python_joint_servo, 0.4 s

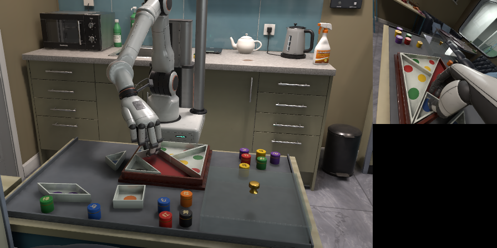R joints 11 2 127 41 49 -106, 525 47 829, -1 5 -100, 72 70 3, 15, tips 21 48 176, 34 84 178, 8 85 178, -14 57 85, -32 58 76. Torso joints 373. Base. Camera 1637 336 1363, -93 -13 -36, -15 99 2
arm.servo_j([0.193, 0.036, 2.222, 0.711, 0.847, -1.842])
arm.gripper.move(0.015)
arm.move_thumb(0.021, 0.048, 0.176)
arm.move_index(0.034, 0.084, 0.178)
arm.move_middle(0.008, 0.085, 0.178)
arm.move_ring(-0.014, 0.057, 0.085)
arm.move_little(-0.032, 0.058, 0.076)
torso.move(0.373)
base.move(0.000, 0.000, 0.000)

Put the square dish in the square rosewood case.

arm.servo_j([0.185, 0.016, 2.176, 0.645, 0.879, -1.754])
arm.gripper.move(0.016)
arm.move_index(0.034, 0.085, 0.178)
arm.move_ring(-0.014, 0.057, 0.092)
arm.move_little(-0.030, 0.056, 0.084)
